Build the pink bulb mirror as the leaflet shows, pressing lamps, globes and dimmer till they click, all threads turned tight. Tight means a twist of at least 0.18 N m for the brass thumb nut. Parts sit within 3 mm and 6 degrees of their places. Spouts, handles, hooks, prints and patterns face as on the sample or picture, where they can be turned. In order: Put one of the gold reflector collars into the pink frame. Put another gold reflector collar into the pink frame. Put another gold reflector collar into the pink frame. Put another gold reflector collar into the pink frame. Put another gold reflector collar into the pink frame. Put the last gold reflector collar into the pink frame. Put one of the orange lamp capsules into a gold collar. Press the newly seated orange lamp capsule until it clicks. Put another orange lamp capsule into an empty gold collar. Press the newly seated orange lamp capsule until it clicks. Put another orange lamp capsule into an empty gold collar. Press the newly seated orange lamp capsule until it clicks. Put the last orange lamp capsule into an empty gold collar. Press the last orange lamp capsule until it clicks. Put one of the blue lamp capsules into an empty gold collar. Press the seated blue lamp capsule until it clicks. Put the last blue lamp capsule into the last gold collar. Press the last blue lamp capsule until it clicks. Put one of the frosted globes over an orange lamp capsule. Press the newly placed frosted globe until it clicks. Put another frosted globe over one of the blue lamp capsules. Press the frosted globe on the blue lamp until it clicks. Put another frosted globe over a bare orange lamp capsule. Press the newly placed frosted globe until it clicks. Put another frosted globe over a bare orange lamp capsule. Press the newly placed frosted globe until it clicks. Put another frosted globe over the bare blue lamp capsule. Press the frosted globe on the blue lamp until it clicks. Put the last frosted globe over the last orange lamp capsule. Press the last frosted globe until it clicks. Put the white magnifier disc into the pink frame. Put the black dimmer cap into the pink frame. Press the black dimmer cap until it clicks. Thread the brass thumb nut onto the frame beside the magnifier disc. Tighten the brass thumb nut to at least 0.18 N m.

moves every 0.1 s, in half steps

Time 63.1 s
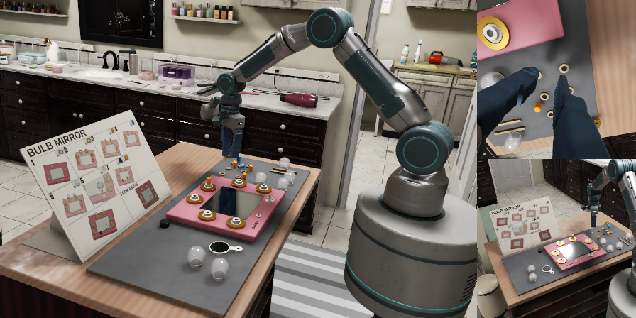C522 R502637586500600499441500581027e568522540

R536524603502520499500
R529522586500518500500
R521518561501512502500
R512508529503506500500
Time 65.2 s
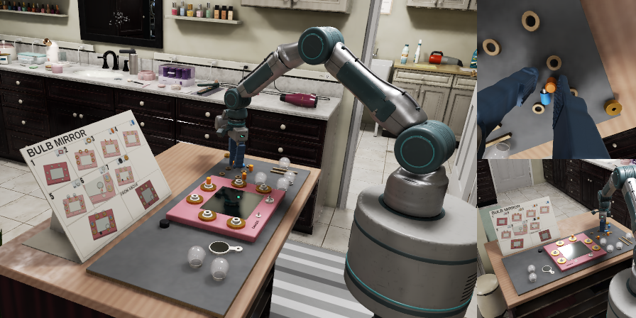C522 R507654604500600500460500592027e565535553

hold
R502502499
R502502499501500502494
R502502499501500502494
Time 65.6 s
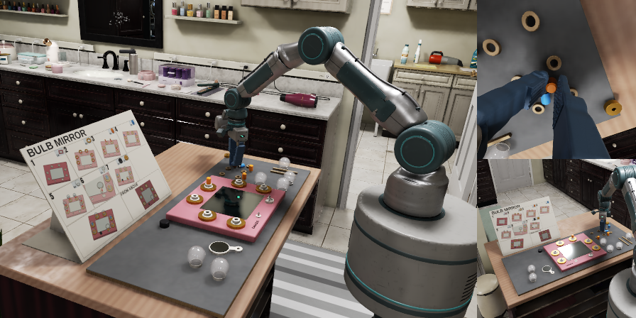C522 R507654604500600500460500592013e565535553

hold
hold
hold
R500484494
R497466487
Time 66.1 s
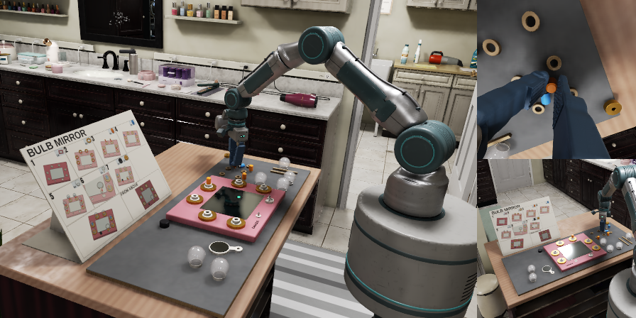C522 R507653604500600500460500592013e566534552

R492444472500502500500
R488434455
R478434435500504500500
R473444420500506500500
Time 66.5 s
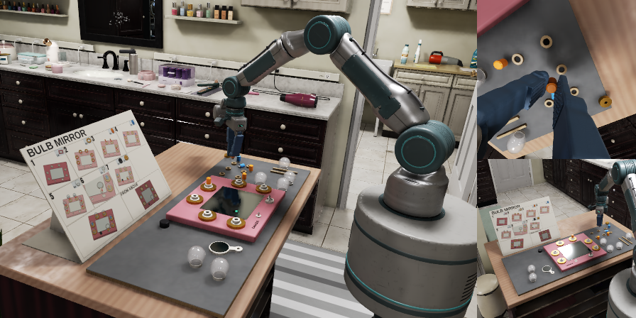C522 R504640596500600501462499592013e568526545

R469456408500506500500
R468466404500506500500
R465478401500506500500
R467486400500506500500
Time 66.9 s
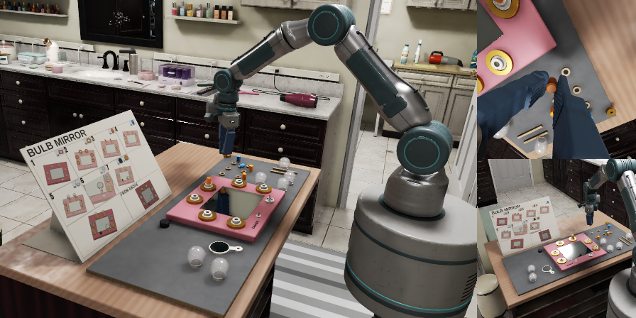C522 R497633576500600502466498594013e567519534

R465492398500506500500
R465496398500506503500
R465502398500506503500
R467508400500506503500
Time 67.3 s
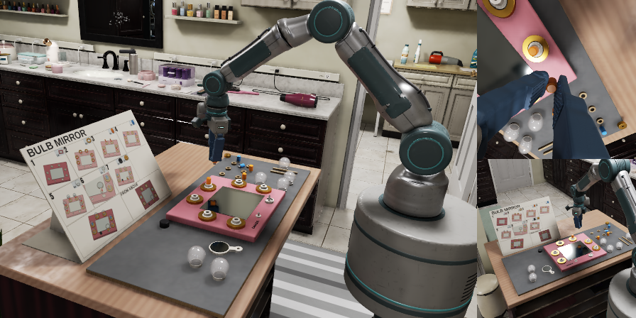C522 R489632555499600503471497596013e564517523

R467514400500506500500
R468520401500506500500
R468530404500506500500
R470536410
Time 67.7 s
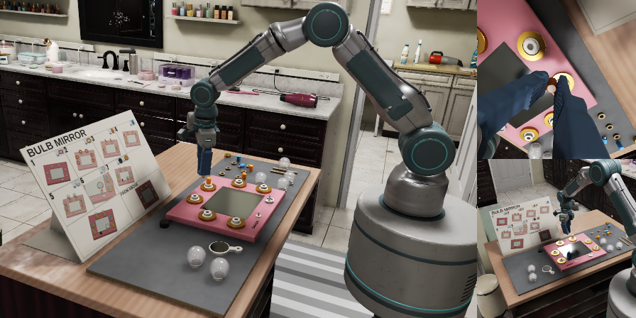C522 R482636535500600504475496597013e559519514

R477536427500504503500
R485528449
R495516475
hold
